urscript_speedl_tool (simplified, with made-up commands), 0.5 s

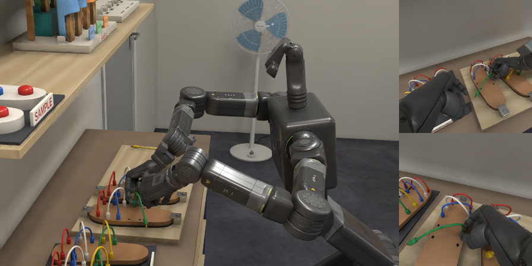R -174 854 1567, -8 88 -46, -99 0 17, 0, tips 16 38 124, 17 58 125, 7 45 63, -10 43 56, -22 42 51. L -93 761 1404, 5 88 47, 99 0 -10, 10, tips 15 -30 124, 15 -65 125, 6 -43 74, -10 -41 66, -21 -39 59. Base. Camera 911, 1 37 93, 100 -3 0

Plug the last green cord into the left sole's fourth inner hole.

right: speedl(in_tool([0.008, 0.007, -0.007, 0.00, 0.00, 0.00]), a=5)
right: rq_move(255)
right: set_thumb([0.000, 0.000, 0.000])
right: set_index([0.000, 0.000, 0.000])
right: set_middle([0.000, 0.000, 0.000])
right: set_ring([0.000, 0.000, 0.000])
right: set_little([0.000, 0.000, 0.000])
left: speedl(in_tool([0.000, 0.000, 0.000, 0.00, 0.00, 0.00]), a=5)
left: rq_move(230)
left: set_thumb([0.000, 0.000, 0.000])
left: set_index([0.000, 0.000, 0.000])
left: set_middle([0.000, 0.000, 0.000])
left: set_ring([0.000, 0.000, 0.000])
left: set_little([0.000, 0.000, 0.000])
set_base([0.000, 0.000, 0.000])
